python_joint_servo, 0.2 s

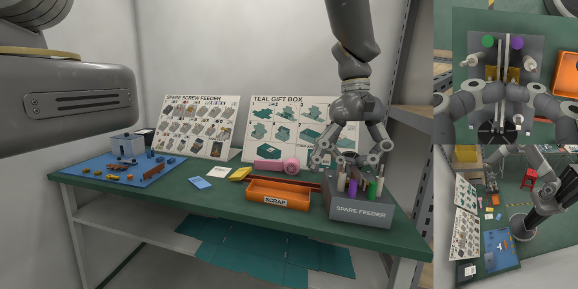R joints 49 55 18 82 -51 63 -128, 512 -418 927, -19 -11 -98, -10 99 -9, 0, tips 0 -12 159, 30 94 176, 0 8 161, -30 94 176. Torso joints 871. Base. Camera -99 -325 1130, 87 40 -27, 42 -91 -1
arm.servo_j([0.863, 0.967, 0.315, 1.437, -0.882, 1.100, -2.241])
arm.gripper.move(0.000)
arm.move_thumb(0.000, -0.012, 0.159)
arm.move_index(0.030, 0.094, 0.176)
arm.move_middle(0.000, 0.008, 0.161)
arm.move_ring(-0.030, 0.094, 0.176)
torso.move(0.871)
base.move(0.000, 0.000, 0.000)

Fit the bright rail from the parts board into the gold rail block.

arm.servo_j([0.863, 0.962, 0.315, 1.437, -0.882, 1.107, -2.245])
arm.move_thumb(0.000, 0.002, 0.148)
arm.move_middle(0.000, -0.010, 0.150)
